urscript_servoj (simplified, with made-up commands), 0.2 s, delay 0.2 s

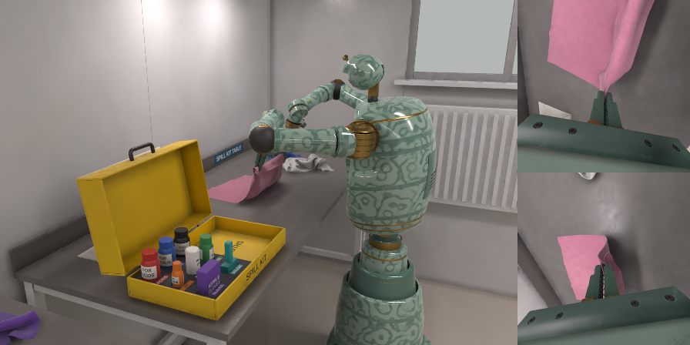R joints 121 35 -109 116 -121 86 -33, 495 -128 156, 31 1 -95, -95 1 -31, 4. L joints 103 37 -89 115 110 -107 23, 497 131 154, 30 0 -95, -95 -1 -30, 3. Torso joints 288. Base. Camera -253 1681 667, 41 -86 -30, -90 -43 -1
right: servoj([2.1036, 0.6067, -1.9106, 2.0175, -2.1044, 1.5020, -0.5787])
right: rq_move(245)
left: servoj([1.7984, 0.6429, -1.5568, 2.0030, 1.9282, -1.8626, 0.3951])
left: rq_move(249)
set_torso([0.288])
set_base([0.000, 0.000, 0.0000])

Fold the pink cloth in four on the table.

right: servoj([2.0380, 0.6248, -1.9280, 2.1297, -2.1138, 1.5036, -0.4884])
right: rq_move(246)
left: servoj([1.7520, 0.6691, -1.6093, 2.1212, 1.9350, -1.8385, 0.4817])
left: rq_move(253)
